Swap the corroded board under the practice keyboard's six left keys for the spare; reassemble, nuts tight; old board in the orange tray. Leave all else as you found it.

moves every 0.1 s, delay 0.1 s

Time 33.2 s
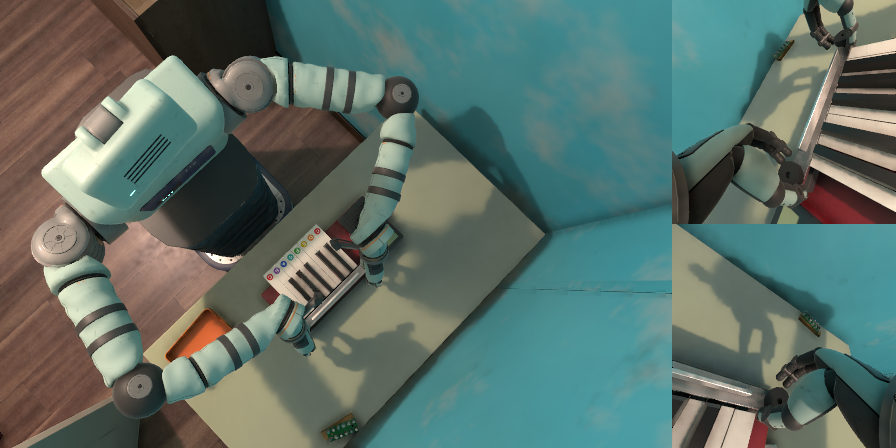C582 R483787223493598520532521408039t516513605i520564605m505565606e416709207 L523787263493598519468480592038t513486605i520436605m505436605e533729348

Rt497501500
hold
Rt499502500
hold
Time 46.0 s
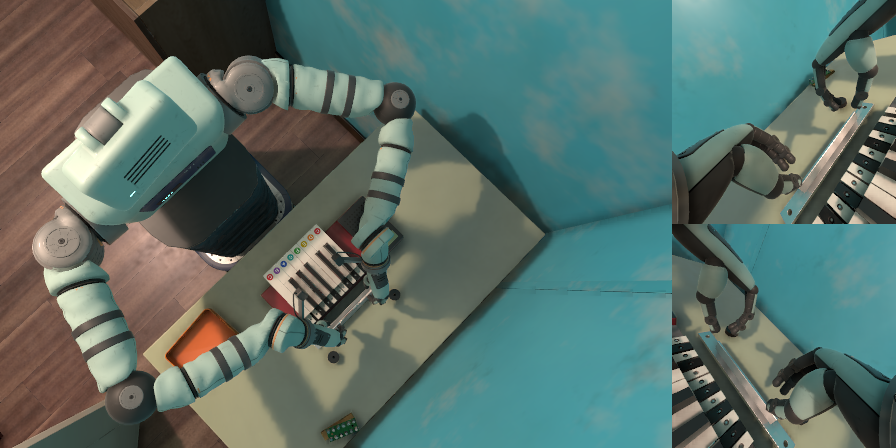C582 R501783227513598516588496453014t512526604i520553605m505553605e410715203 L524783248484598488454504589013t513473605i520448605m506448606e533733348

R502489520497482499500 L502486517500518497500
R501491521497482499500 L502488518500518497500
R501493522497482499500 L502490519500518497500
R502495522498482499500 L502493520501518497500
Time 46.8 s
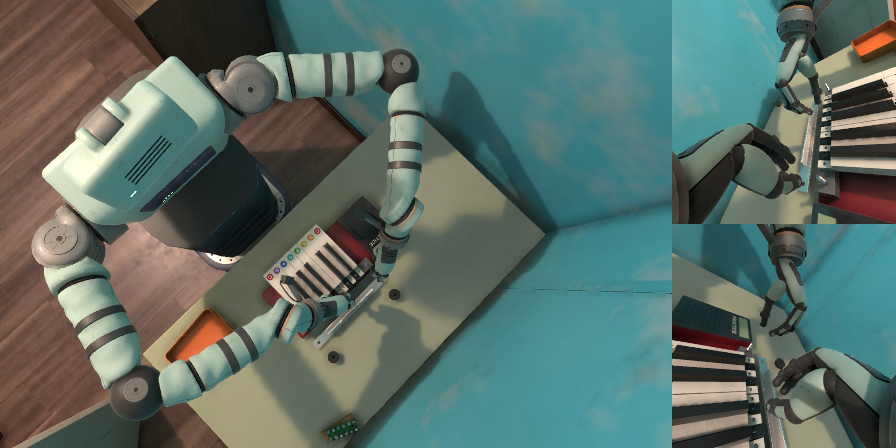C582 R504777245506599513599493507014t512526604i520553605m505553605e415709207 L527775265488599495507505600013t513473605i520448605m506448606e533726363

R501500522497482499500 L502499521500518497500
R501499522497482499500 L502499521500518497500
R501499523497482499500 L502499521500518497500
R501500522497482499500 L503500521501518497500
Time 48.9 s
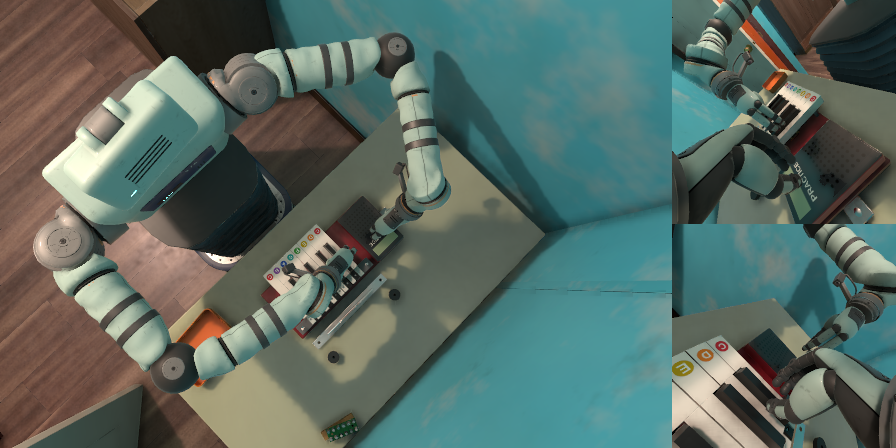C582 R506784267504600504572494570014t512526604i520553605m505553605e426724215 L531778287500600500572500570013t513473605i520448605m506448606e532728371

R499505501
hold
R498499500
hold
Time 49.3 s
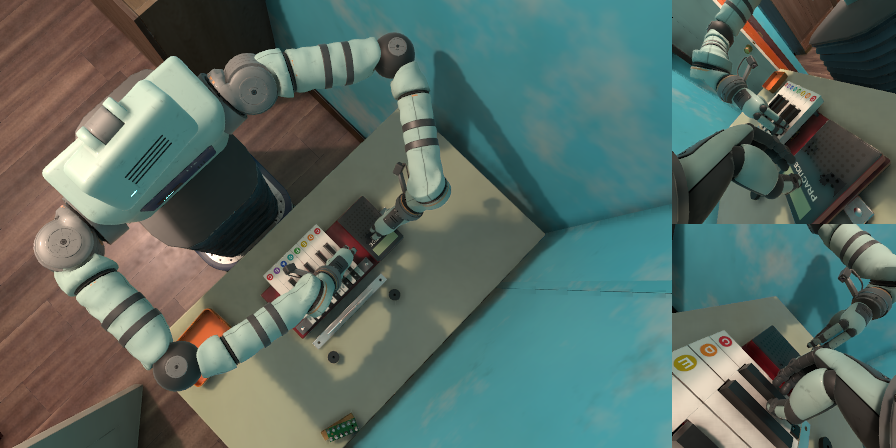C582 R506786267503600504571495570014t512526604i520553605m505553605e427725215 L531778287500600500572500570013t513473605i520448605m506448606e532728371

hold
Rt501502500i500497500m500497500 Lt500502500i500498500m500498500
Rt500505500i500495500m500495500
Ri500495500
Rt500504500i500494500m500495500
Rt501503499i499498499m500499499
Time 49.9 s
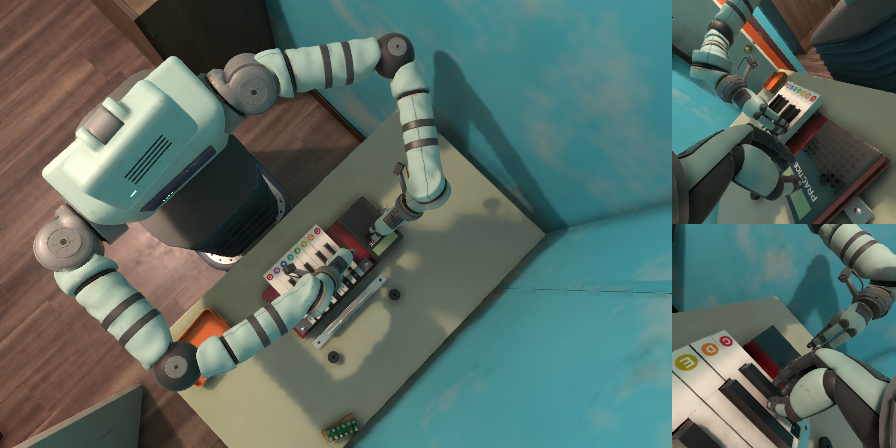C582 R506786267503600504571495570008t512529605i521549606m505549606e427725215 L531778287500600500572500570016t513475605i520446605m506446606e532728371

Rt501509497i499496498m500496498
Rt502516494i498494497m500494496
Rt502517494i498493497
Ri498492497m499493497
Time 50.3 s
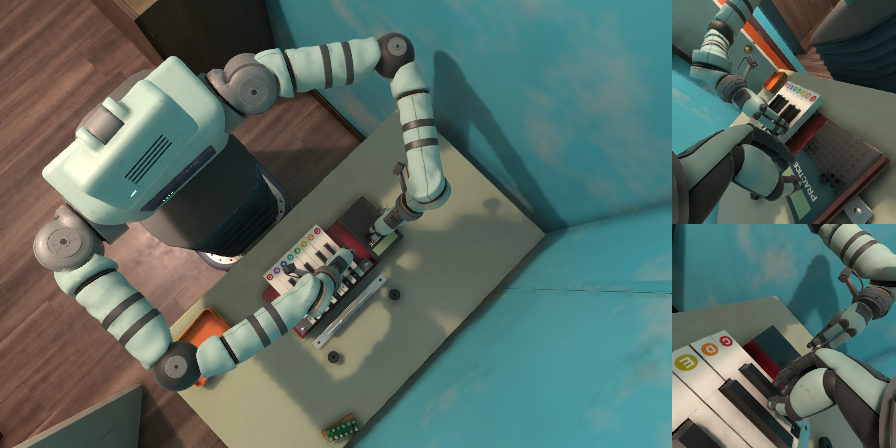C582 R506786267503600504571495570006t513530604i520548605m506549605e427725215 L531778287500600500572500570016t513475605i520446605m506446606e532728371

R499494500
R499488500e501492500
R498479500
R497474499 L498498500
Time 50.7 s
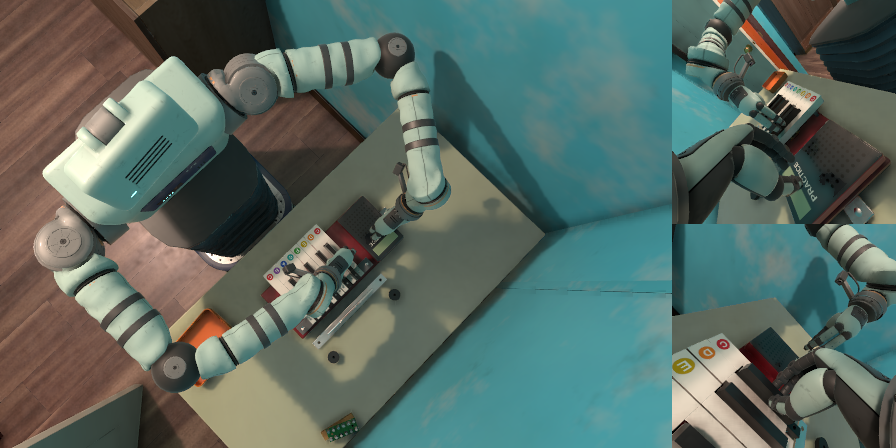C582 R506781267503600504571495570006t512530604i520548605m505549605e426721214 L531778287500600500572500570016t513475605i520446605m506446606e532728371

R495478493 L493494498499500501500
R491487485 L485492494498500502500
R486493474 L475493489497500502500
R481496465 L467495484497500503500e502501491
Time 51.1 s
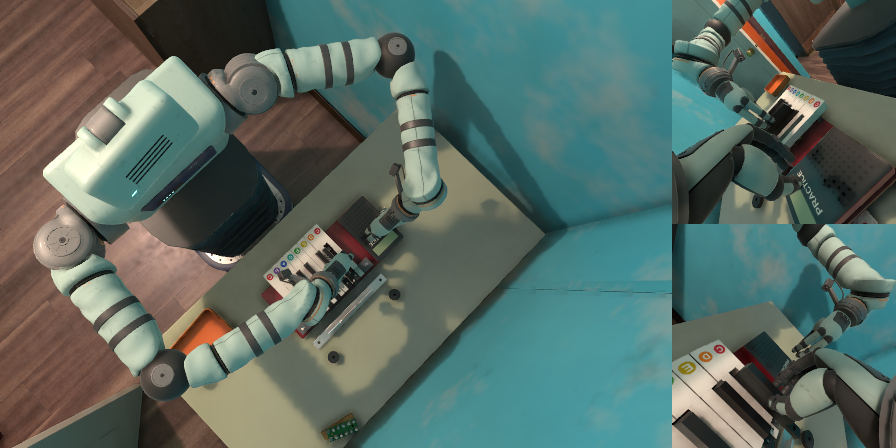C582 R503775261503600504571495570006t512530604i520548605m505549605e421719210 L525776284497600498572504570016t513475605i520446605m506446606e532728371

R478497457 L462497482497500503500e502504488
R475498454 L461500482497500503500
R475499453 L467504485497500503500
R476499453 L474508489497500503500
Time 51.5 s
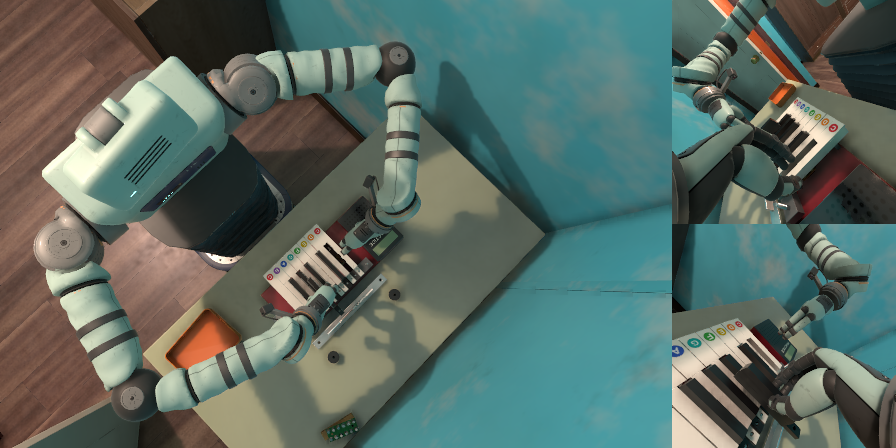C582 R494775244504600504571494570006t512530604i520548605m505549605e410720203 L511776277494600494571509570017t513475605i520446605m506446606e532730367

R476499453e471504488 L483512493497500503500
R476499454e474502491 L490514496498500502500
R478502458 L495509499499500501500
R481508464 L498502500
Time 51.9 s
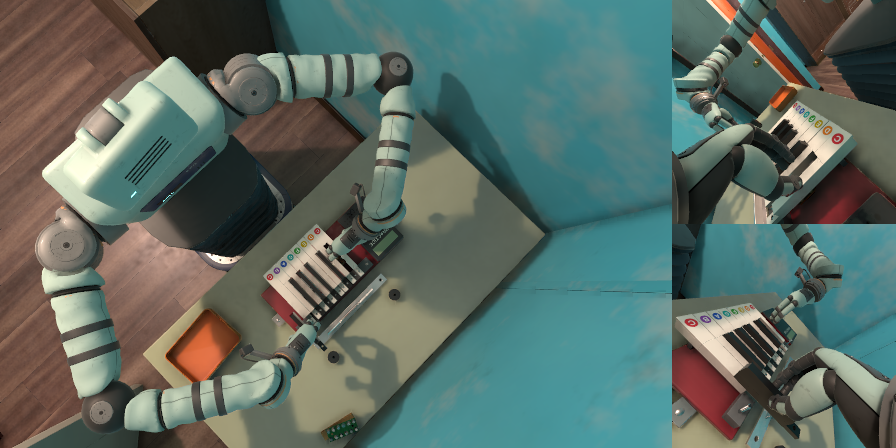C582 R484775223504600504571494570006t512530604i520548605m505549605e397722198 L505782274490599491571513569017t513475605i520446605m506446606e532735365

R484517471
R488524477
R492529486
R495531493
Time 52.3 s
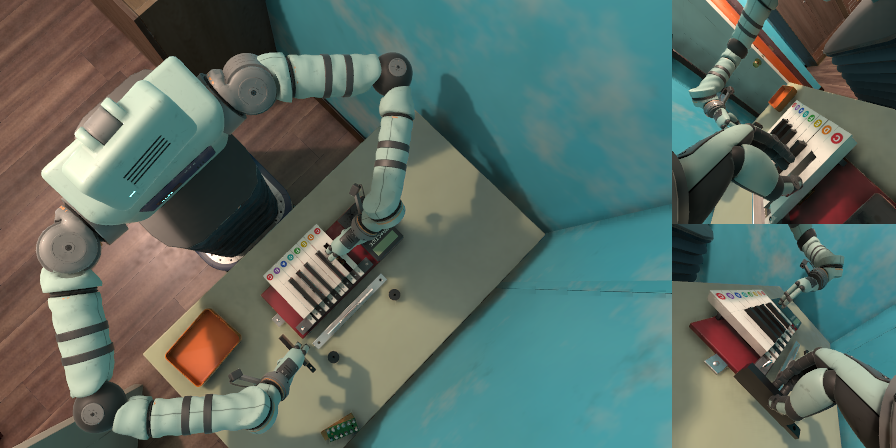C582 R478784211504600504571494570006t512530604i520548605m505549605e390727196 L504782274490599491571514569017t513475605i520446605m506446606e532736365

R498524498 L499499501
R499514500e504507502
R499505501
R499500501
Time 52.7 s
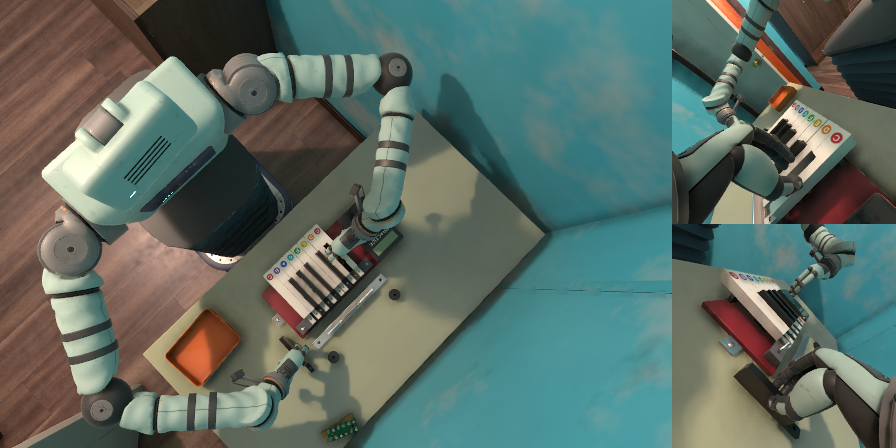C582 R477794209503600504571495570006t512530604i520548605m505549605e390734197 L504782274490599491571514569017t513475605i520446605m506446606e532736365

Rt501515494
hold
hold
hold
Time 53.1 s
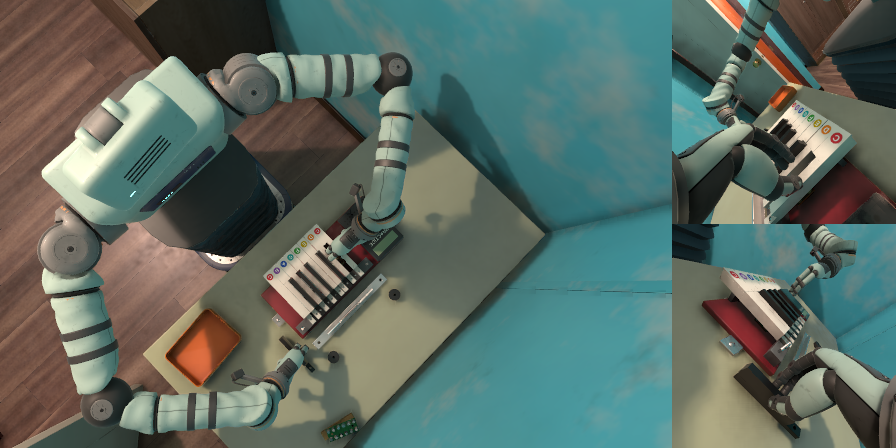C582 R477794210503600504571495570006t512530604i520548605m505549605e391733197 L504782274490599491571514569017t513475605i520446605m506446606e532736365

R500499501
hold
hold
R499499501
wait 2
L499504500
L499509500
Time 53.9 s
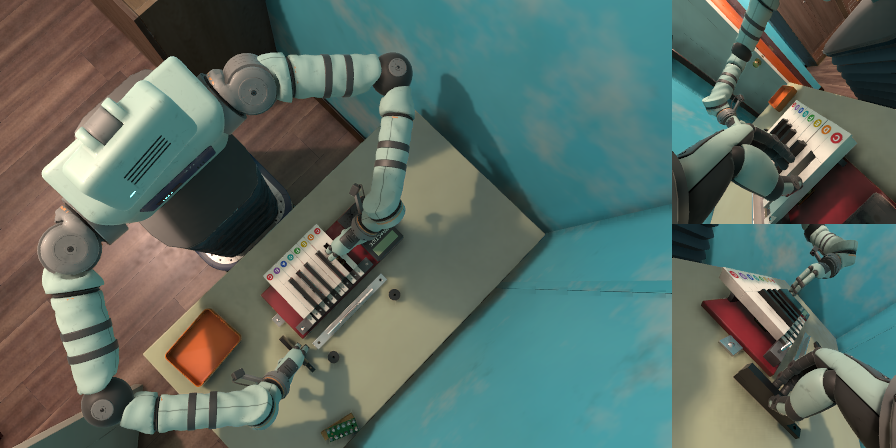C582 R478794210503600504571495570006t512530604i520548605m505549605e391733197 L504782274490599491571514569017t513475605i520446605m506446606e532736365

L499510501
L499509501
L499507501
L499505500
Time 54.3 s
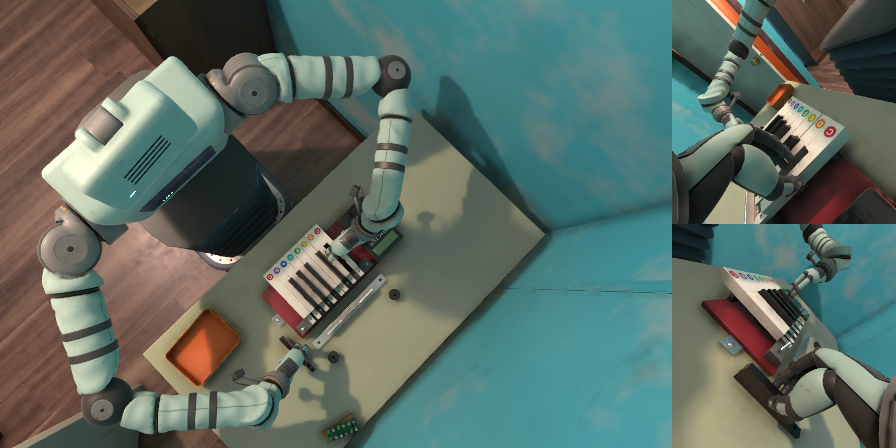C582 R478794210503600504571495570006t512530604i520548605m505549605e391733197 L504787274490599491571514569017t513475605i520446605m506446606e531739364

hold
hold
Lm499498500
L499500501500500500500
hold
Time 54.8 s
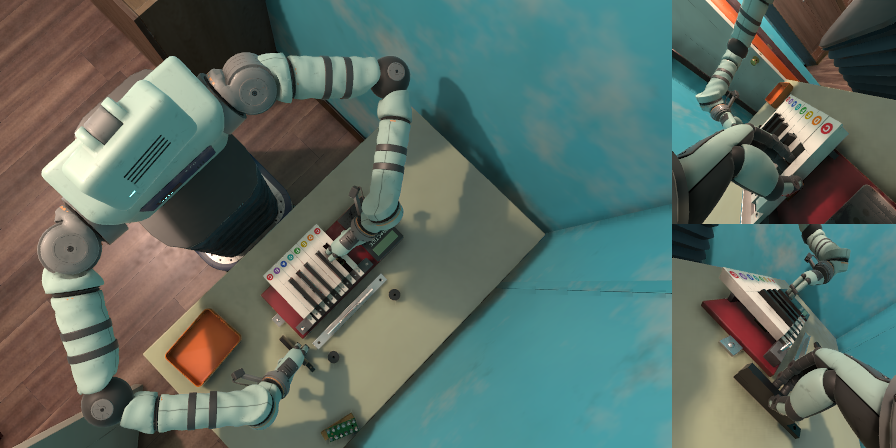C582 R478794210503600504571495570006t512530604i520548605m505549605e391734197 L504788274490599490571514569016t513475605i520446605m506448605e531739364

Rt501511496i499494498m500494497 Lt500497500i500503500m500501501
Rt500504499i500498499m500498499 Lt500494500i500505500m500503501
Rt500499500i500501500m500501500 Li500505500
Rt500499500i500502500 Lt500498500i500505500m500499500
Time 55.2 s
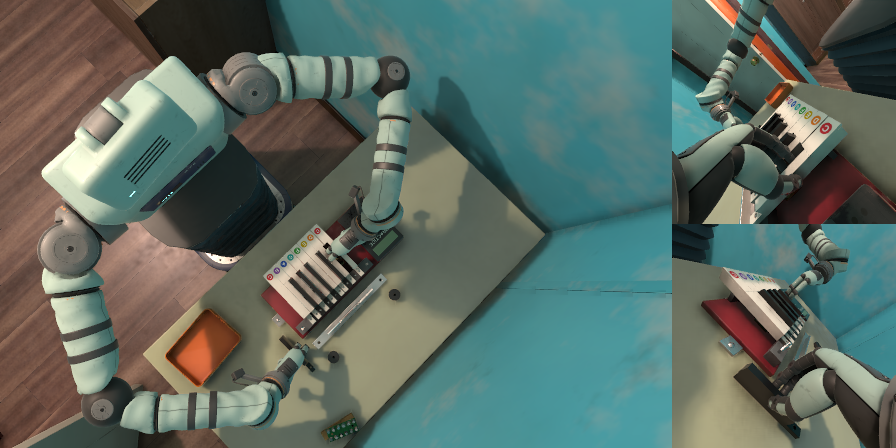C582 R478794210503600504571495570007t512529604i520549605m505549605e391733197 L504789274490599490571514569011t513473605i520449606m505449605e531740365

Rt500499500i500502500m500502500 Lt500495498i500502499m500501499
Rt500498500i500502500m500502500 Lt501489496i499504498m500504498
Rm500502500 Lt502483494i499507497m500507497
hold
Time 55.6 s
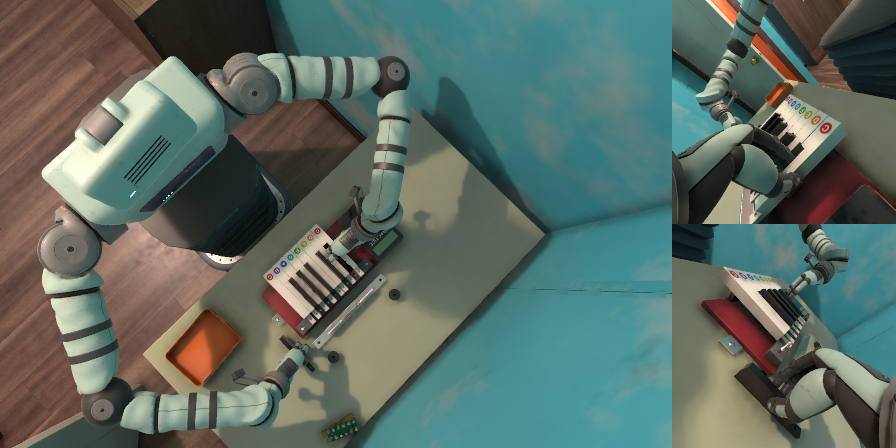C582 R478794210503600504571495570011t512527604i520551605m505551605e391734197 L504789274490599490571514569009t513471604i520450605m505449605e531740365

R499496501i500501500m500501500 L499498500i499508497
R499486501t501499500 L499494500i498508497
R500475503 L499488500
R503470511 L500481501
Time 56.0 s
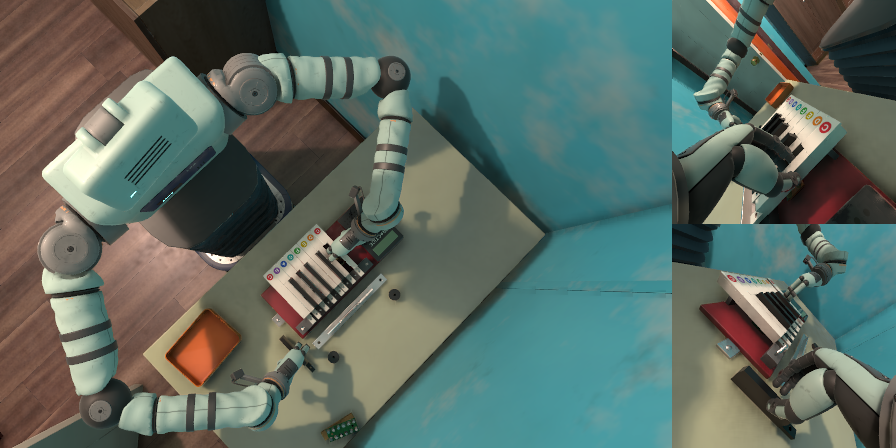C582 R478789210504600504571495570014t512526604i520552605m505552605e390731197 L504787274490599490571514569008t513471604i520450605m505450604e531738365

R507471519 L502476503
R512476529 L508478507
R516482538e519488504 L516484512
R519488544e524489506 L526490518
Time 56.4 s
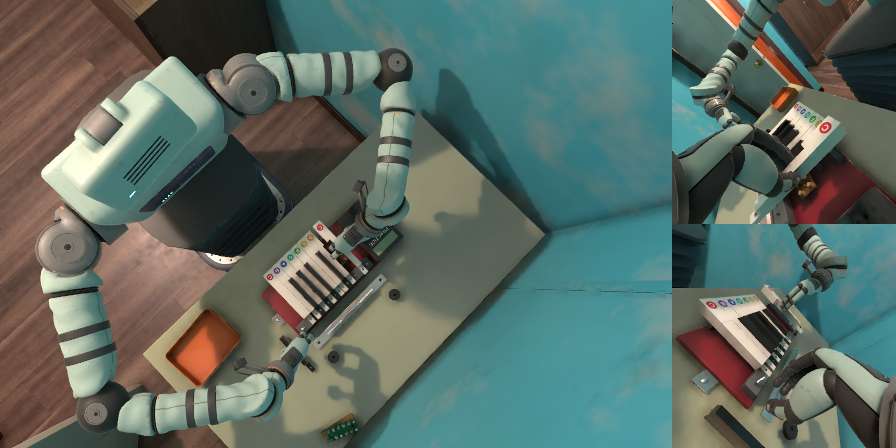C582 R482779220503600504571495570014t513526604i520552605m505552605e393726197 L507779276490599490571514569008t513471604i520450605m505450604e532734366

R520492547 L534495523
R520495548 L539498526
R520498549 L541501527
R519499546 L541503528e497495511
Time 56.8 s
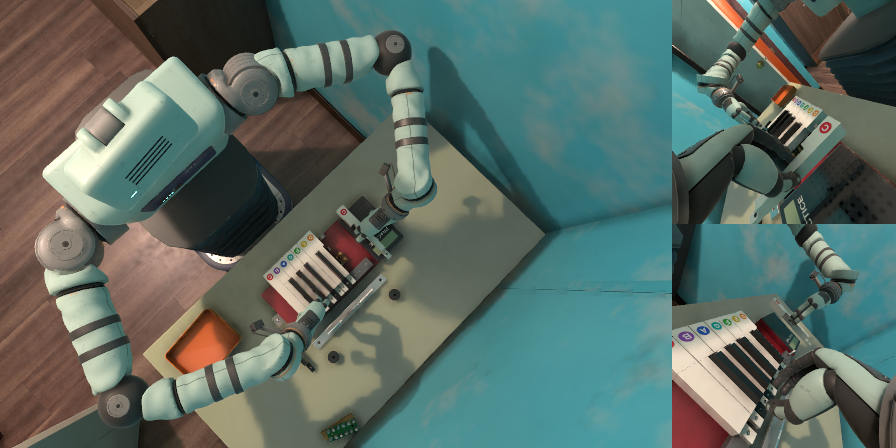C582 R491777240503600504571495570014t513526604i520552605m505552605e404722200 L523777286489599490571514569008t513471604i520450605m505450604e531731374

R517500542 L540506528e498497507
R514501536 L537509525e499503502
R511502529 L533513522e500508498
R508503521 L527517518e500509496
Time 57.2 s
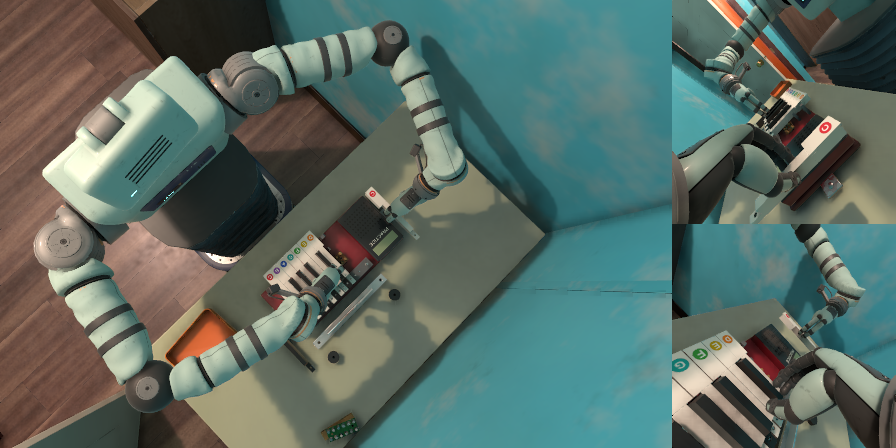C582 R499778258503600504571495570014t513526604i520552605m505552605e416720207 L541781297489599490571515569008t513471604i520450605m505450604e529730379

R504505513 L521521514
R501510506 L514523510
R499515502 L507525506
R499513500 L502520502
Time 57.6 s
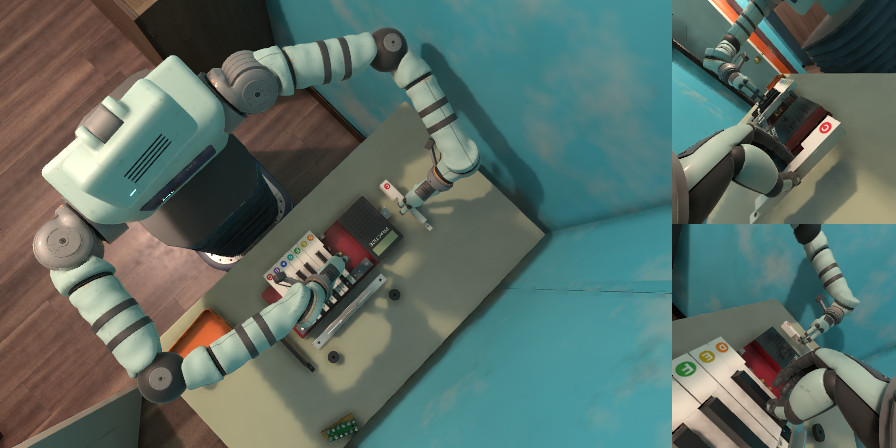C582 R501782263503600504571495570014t513526604i520552605m505552605e421721210 L549791303489599490571515569008t513471604i520450605m505450604e529734378

R498509500 L499512500
R498504500 L498504500
L498500500
hold
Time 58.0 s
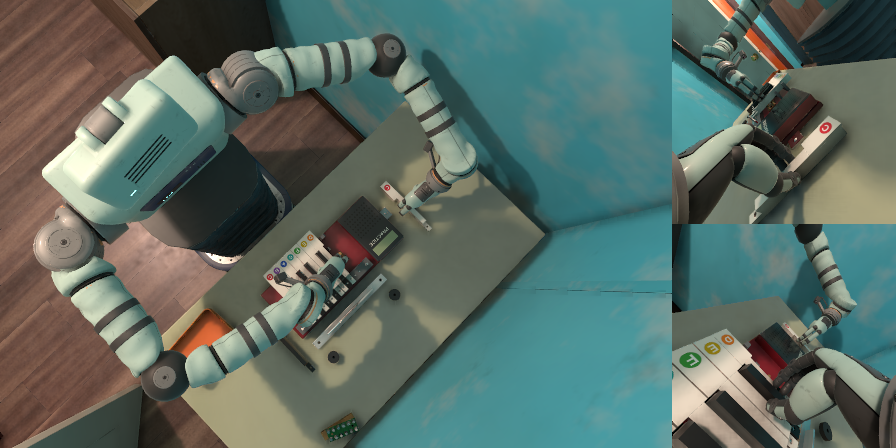C582 R501786263503600504571495570014t512526604i520552605m505552605e421725211 L550797303490599490571514569008t513471604i520450605m505450604e529738376

hold
Rt500501500i500499500m500499500 Lt501486495i499507498
Rt500504500i500495500m500495500 Lt501494498i500503499m500503499
Lt500501500i500499500m500499500
Rt500504500i500495500m500495500 Lt500501500
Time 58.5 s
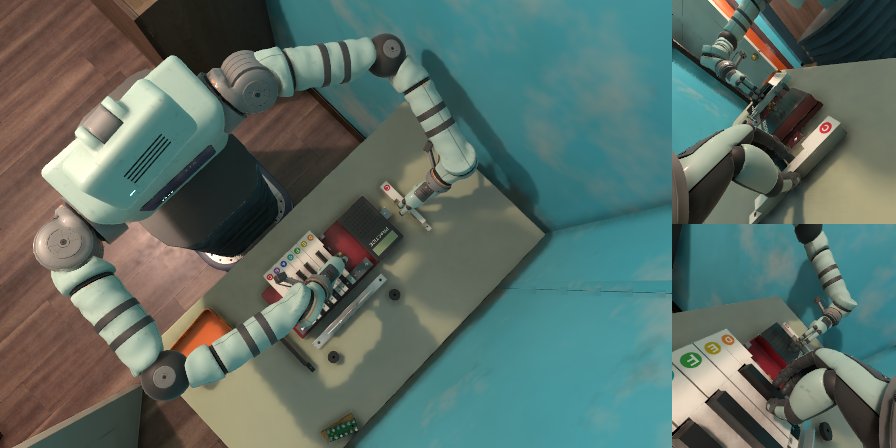C582 R501786263503600504571495570010t513528604i520550605m505550605e421725211 L550797303490599490571514569009t513471604i520450605m505450605e529738376

Rt501500500m500499500 Lt500501500i500498500m500498500
Rt501507498i499497499m500497498 Lt500502500i500498500m500498500
Rt501513496i499495498m500495497
Rt502517494i499493497m500493497 Lt500502500
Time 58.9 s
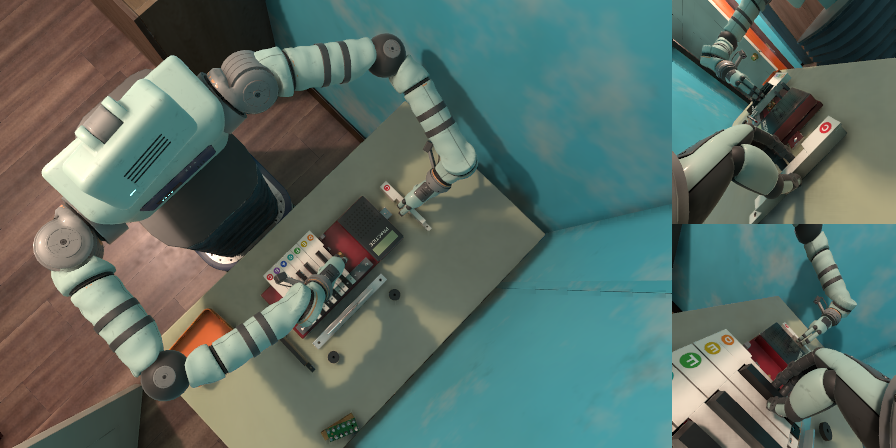C582 R501786263503600504571495570008t513528605i520548606m505548605e421725211 L550797303490599490571514569013t513473604i520447605m505447605e529738376

Ri499493497m500494497
R499496501i498492497m499492497 L498489500
R499491501 L497476500
R498482500 L491470495
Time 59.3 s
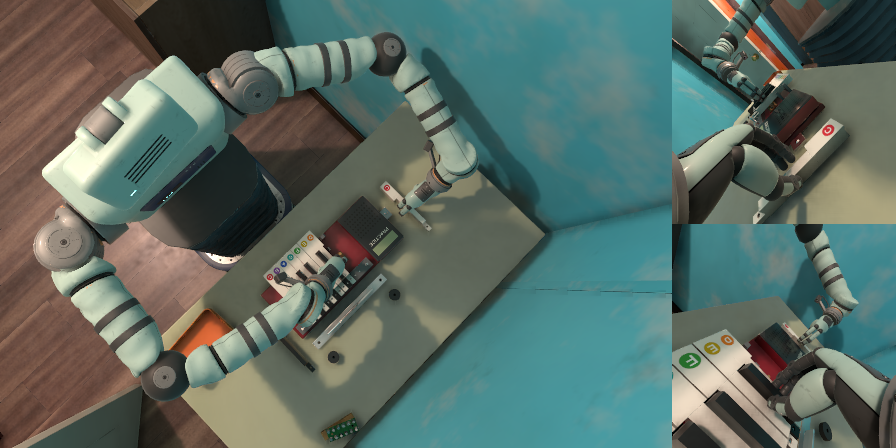C582 R501785263503600504571495570006t513530604i520548605m505548605e422724211 L550794303490599491571514569016t512475605i520447605m505447605e529737377

R498475500e499484499 L484470490
R494477498 L474474484
R489486494 L465480478
R480492489 L459486473e503497493
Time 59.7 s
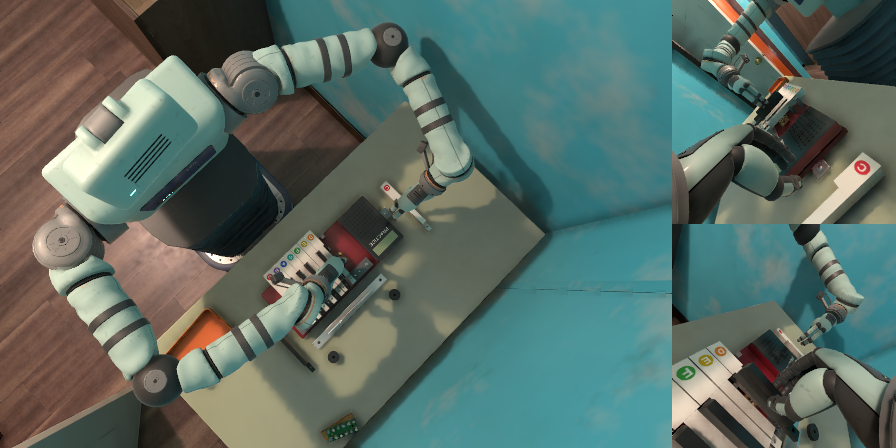C582 R500777262504600504571495570006t513529604i519548605m504547605e420718210 L541783298490599491571514569016t512475605i520447605m505447605e529731379

R472494483 L456491470e504500488
R464496479 L454494469
R458497476 L454497469
R456498475 L455499471
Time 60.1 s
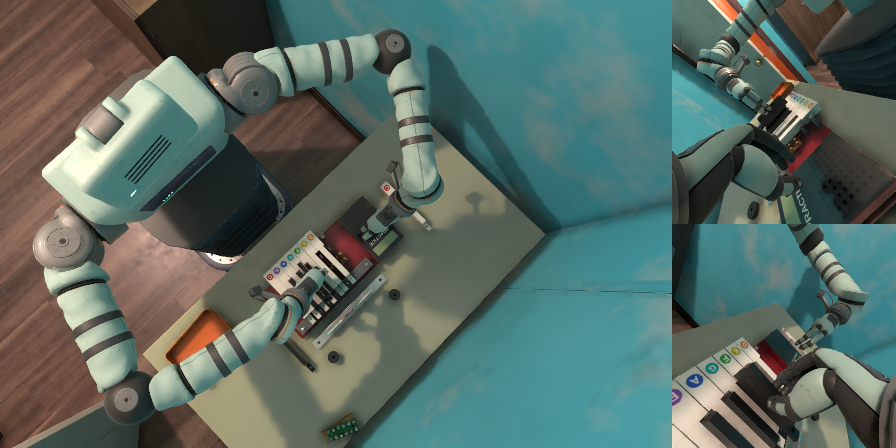C582 R485775253504600504572494570006t513529604i519548605m504547605e404716201 L520780283490599491571513569016t512475605i520447605m505447605e531732373

R455499474 L457500472
R455501474t501516494 L462500475
R456503474e452500491 L468501480
R459507476e457501495 L476502485
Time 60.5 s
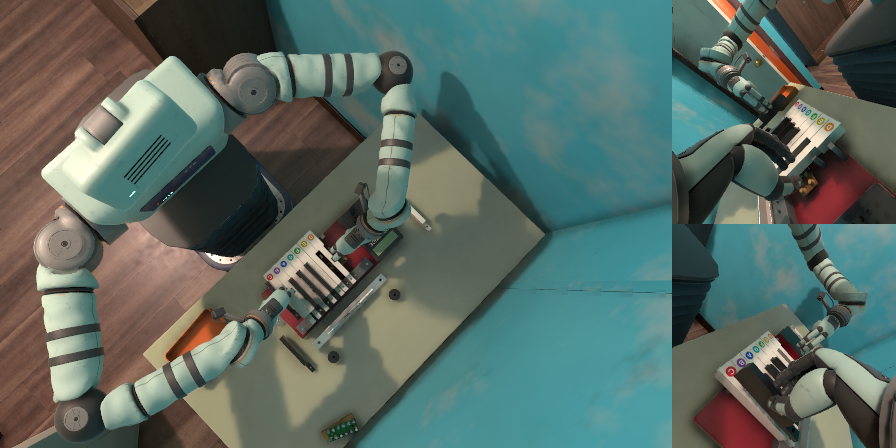C582 R468775243504600504572494570006t513530604i519548605m504547605e388716196 L505780273490599491571514569016t512475605i520447605m505447605e532735365

R463512479e462504498 L484503490
R469516482 L491509495
R475521486 L496515499
R483525491 L499515500
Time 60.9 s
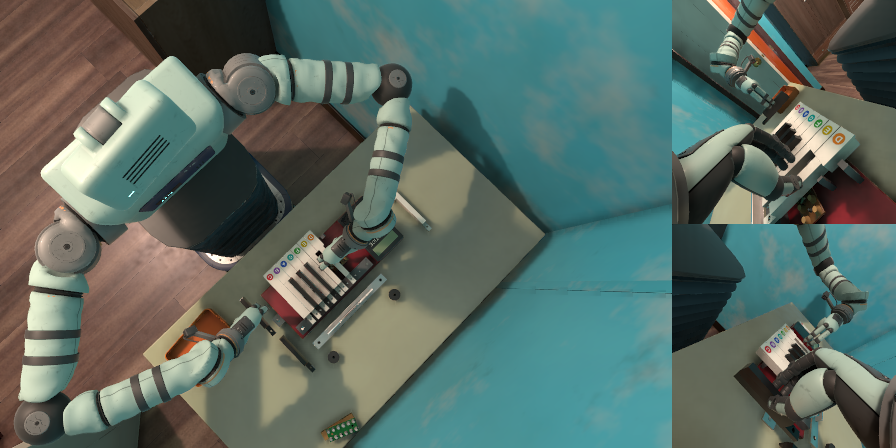C582 R452783233504600504571494570006t513530604i519548605m504547605e368718195 L499785269490599491571514569016t512475605i520447605m505447605e532739359

R490527495 L500511501
R495522498 L500506501
R498515500
R499507501 Lm500499501
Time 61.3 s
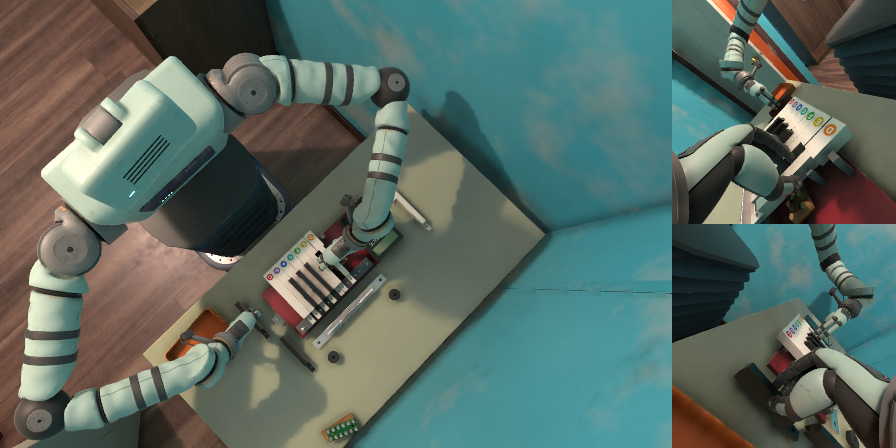C582 R449792231504600504571494570006t513530604i519548605m504547605e367723195 L499788269490599490571514569015t512475605i520447605m505447604e531741359

Lm500498501
hold
Lm500498501
Rt500514495i499493497m500493496 Lt500499500i500501500m500499501
Rt500506498i500497499m500497499 Lt500495500i500505500m500504501
Rt500499500i500501500m500501500
Lt500495500i500506500m500505500
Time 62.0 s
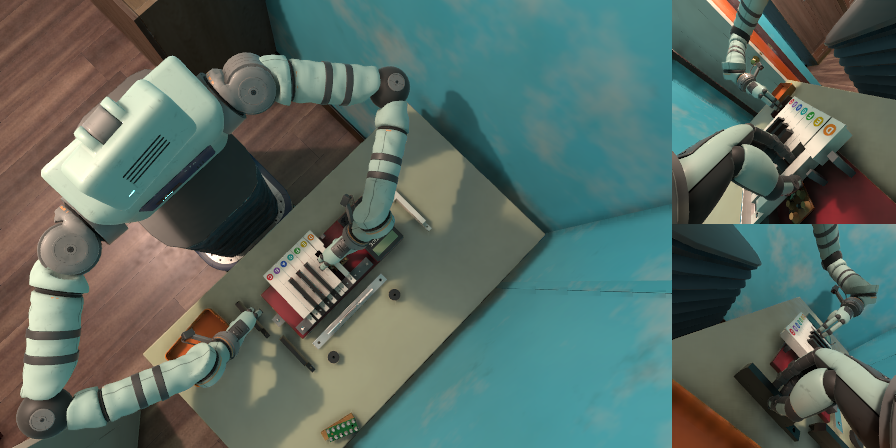C582 R449794231503600504571495570007t512529604i520548605m505548605e367724195 L499788269490599490571514569011t513473605i520449606m505449606e531741359

Rt500499500i500502500m500502500 Lt500497499i500502499m500501499
Rt500498500i500502500m500502500 Lt501491497i499504498m500504498
Rt500498500i500503500m500503500 Lt502485494i498507497m500506496
R500499501 Lt502483494i498508497m499508496
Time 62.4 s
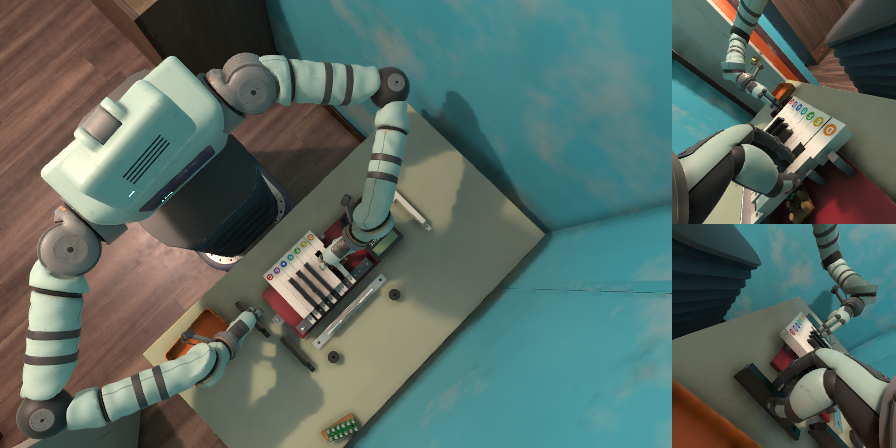C582 R449794231503600504571495570011t512527604i520550605m505550605e367724195 L499788269490599491571514569009t513472605i520450605m506450605e531741359

Ri500502500m500502500
R500489501 L499495501i499509497
R501476501m501501500 L499490501
R507470505 L500483500500499500500
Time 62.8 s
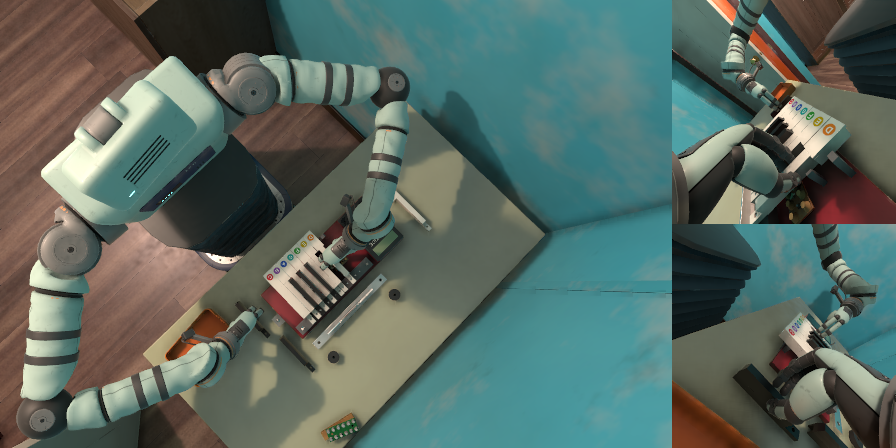C582 R450791231503600504571495570014t512526604i520553605m505552605e367722195 L499788269490599491571514569008t513471604i520451605m505450605e532740359

R515469510e515485499 L503478500500498500500
R526473516e528488499 L512479498500496500500
R536480521e540494500 L522485496500495500500
R543488524e547499502 L534490494500494500500
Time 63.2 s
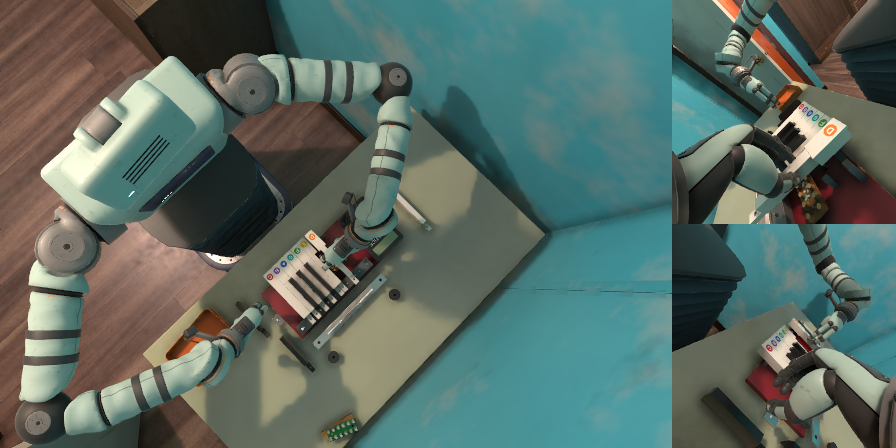C582 R456780235503600504571495570015t512526604i520553605m506553606e373717195 L502780268490599490568514572008t513471604i521451605m505450605e532736360

R546494526e552502506 L544493493499494500500
R546496526e552503510 L549494492499494500500e501497492
R544498525 L551496491500494499500
R539500523 L552498490500494499500
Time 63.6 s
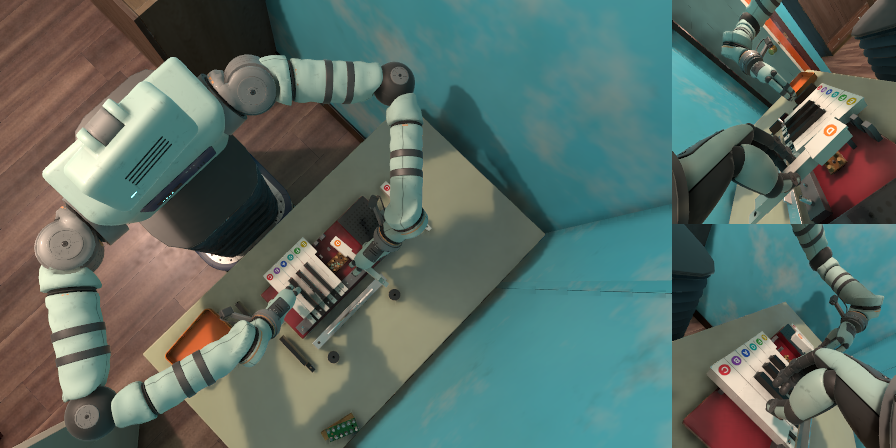C582 R476777246502600504571495570015t512526604i520553605m506553606e395717197 L520778265490599489562515577008t513471604i521451605m505450605e533735359

R532502519 L552501490500494499500
R524503514 L550505490500493499500
R517504510 L546510491500493499500
R509509506 L539515492500494499500
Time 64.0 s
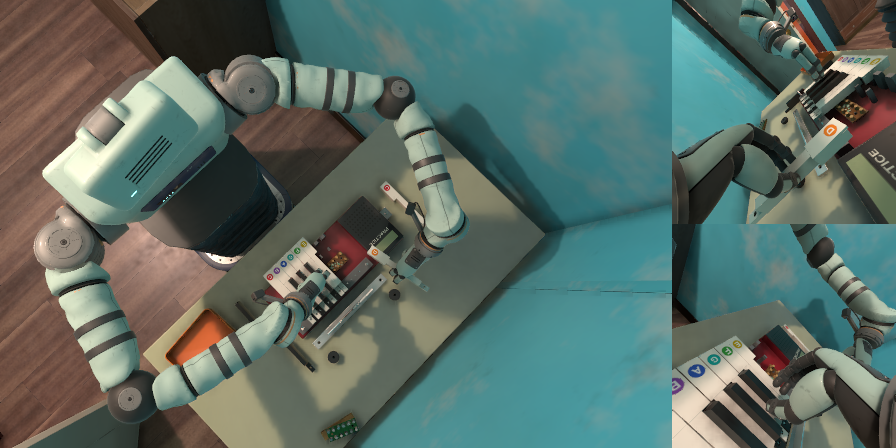C582 R491778254503600504571495570015t512526604i520553605m506553606e411719203 L543779261491599488554515583008t513471604i521451605m505450605e533736350

R502515502 L531520494500494499500
R498515500 L521525496500493498500
R498511500 L513529497500493498500
R498506501 L506526499
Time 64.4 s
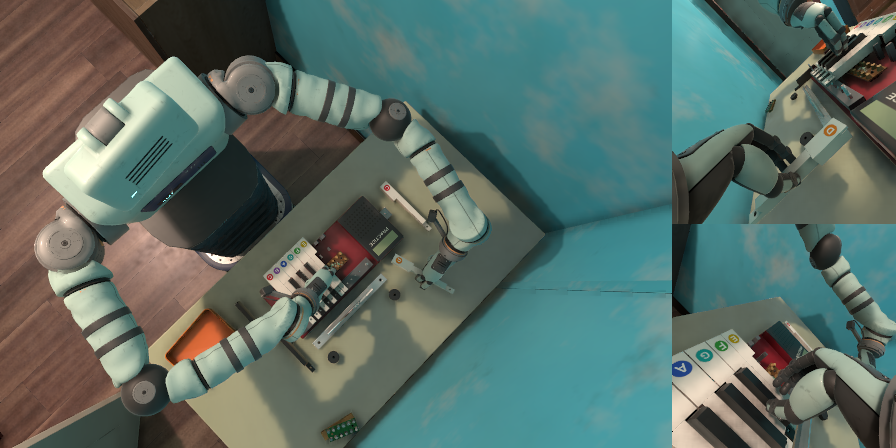C582 R494785255503600504571495570015t512526604i520553605m506553606e414724205 L559789258493599487545515588008t513471604i521451605m505450605e530742339

L500518500500498499500
L498509500
hold
Rt501500500
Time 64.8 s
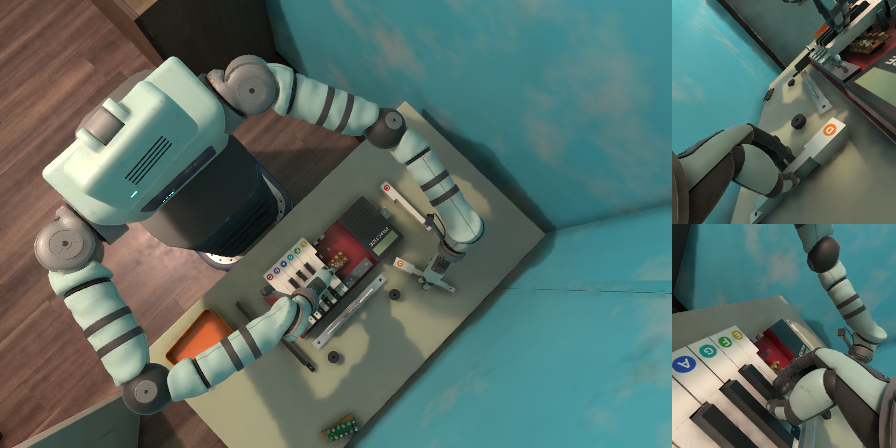C582 R494786256503600504571495570015t512526604i520553605m506553606e414724205 L560797257494599487543514589008t513471604i521451605m505450605e529745338

R499499500
Rt501501500i500499500m500498500 Lt502485495i498508497m500506497
Rt500504500i500495500m500494500 Lt501493498i499503499m500503499
Lt500501500i500499500m500499500
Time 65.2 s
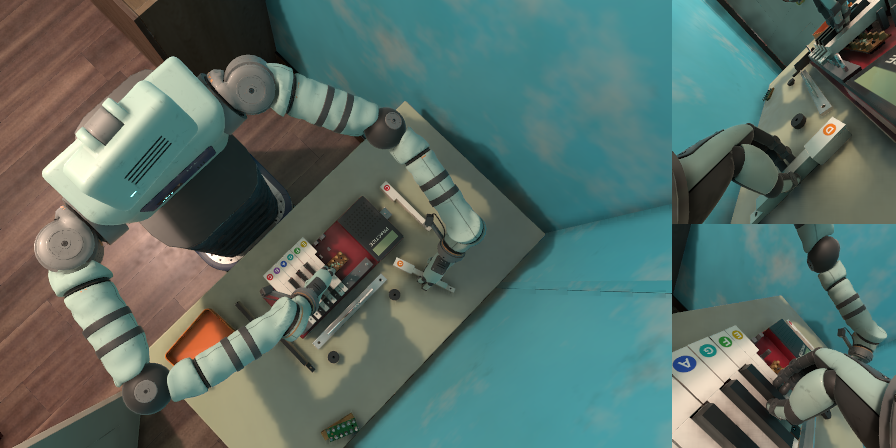C582 R494786255503600504571495570013t513526604i520552605m506552606e414724205 L560797257494599487543514589008t513471604i521451605m505450605e529745338

Rt500504500i500494500m500494500
Rt500499500i500494500m500499499 Lt500502500i500499500m500499500
Rt500504499i500498499m500497498 Lt500502500i500498500m500498500
Rt501511497i499496498m499495497 Lt500504500i500496500m500496500
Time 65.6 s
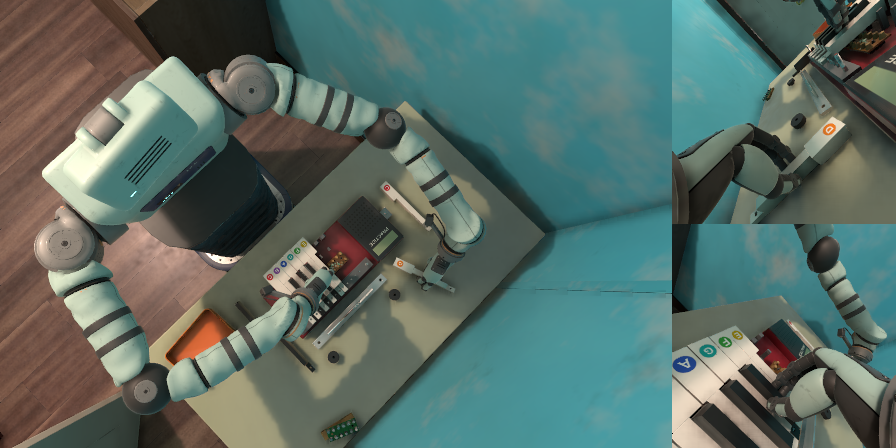C582 R494786255503600504571495570008t513527605i520547606m506548606e414724205 L560797257494599487543514589012t512474604i521449605m505448605e529745338

Rt502517494i498494497m499493497 Lt500509500i500491500m500491500
Rt502518494i498493497m499492497 Lt500507500
Ri499492497
Li499498500
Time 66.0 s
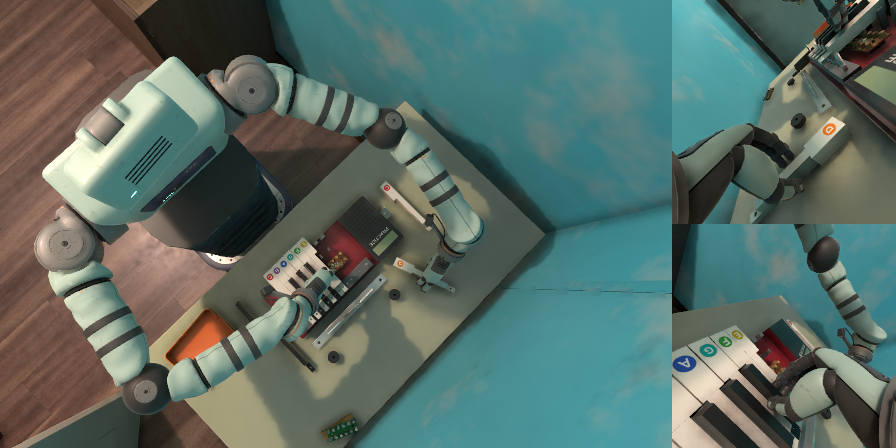C582 R494786255503600504571495570006t513529604i519547605m505547605e413724205 L560797257494599487543514589028t512481604i521441605m505440605e529745338

hold
Ri498492497
R499496500 L498489501
R499491500 L497478501500501500500e503488500
R498483501 L490472501500503500500e505485504
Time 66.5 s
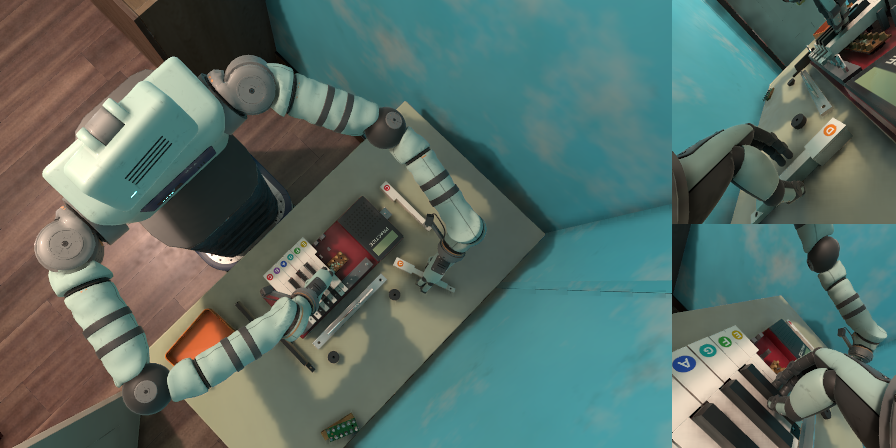C582 R494785255503600504571495570006t513529604i520547605m505547606e413723205 L560794257494599487543514589029t512482604i520440605m505439605e530743339

R498474501e499484499 L481471502501505500500
R496476496 L471474503501506500500
R492485489 L462480503501506500500
R485492481 L454486503500505500500
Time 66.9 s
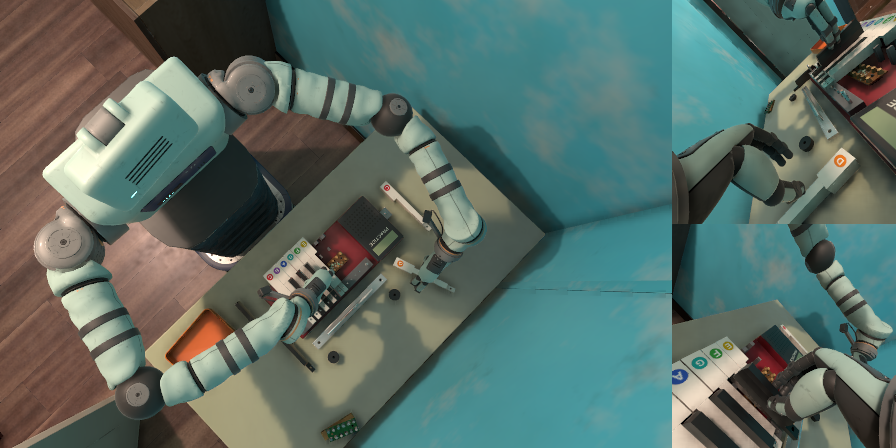C582 R493777255503600504572495570006t513529604i520547605m505547606e412718204 L553784258493599488549513586029t512482604i520440605m505439605e532738344

R479495473 L450490504500505500500
R475497466 L447493505501506500500
R472498461 L447496504501506500500
R470500458e464504489 L447498504500506501500
